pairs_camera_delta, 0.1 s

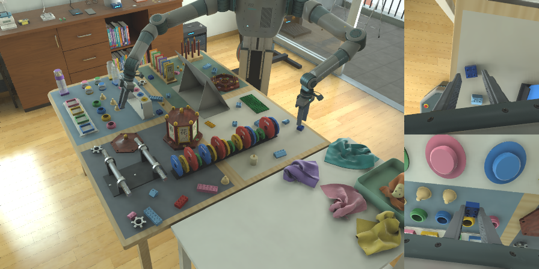R -483 -179 2051, -33 83 45, 48 56 -67, 31. L 565 -76 1947, 3 79 62, -67 48 -57, 50. Base. Camera 2024, 0 -77 -64

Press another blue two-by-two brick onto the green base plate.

R: position x=+0 y=+0 z=+0 grip=-30 | L: position x=+0 y=-1 z=-1 rotation rx=+1.6 ry=-1.1 rz=+1.2 | base forward=+0 left=+0 turn_left=+0.0
